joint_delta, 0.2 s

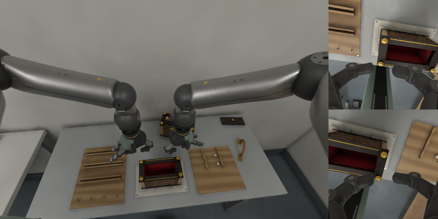R joints 96 13 -113 105 -68 -1 -118, 447 -25 223, 0 0 -100, 48 -88 0, 26, tips 0 -23 129, 23 98 133, 0 21 130, -23 101 131. L joints 98 34 -113 124 -71 -5 -77, 408 148 243, 0 0 -100, 27 -96 0, 25, tips 0 22 129, 23 -98 133, 0 -21 131, -23 -103 129. Torso joints 931. Base. Camera 135 13 831, 66 6 -75, 9 -100 0

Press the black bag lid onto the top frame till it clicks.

R500506499505502498498499t500500500i500506494m500501500r500502498 L500493501499498501506501t500500500i500496496m500500500r500500500 B500469541
